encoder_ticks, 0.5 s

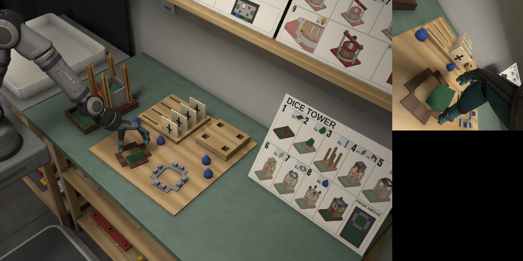R joints 16 23 -24 129 -48 -15 26, 392 -254 74, -6 -23 -97, 96 -26 0, 77, tips 13 -5 105, 20 84 105, 6 84 106. Torso joints 579. Base. Camera -201 -1159 1119, 51 53 -68, 71 -70 0
2230,2305,1772,3521,1501,1883,2347,77,13,-5,105,20,84,105,6,84,106,579,0,0,2048

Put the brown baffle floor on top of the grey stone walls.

2193,2386,1734,3514,1586,1808,2285,67,13,0,105,20,78,106,6,78,106,579,0,0,2048
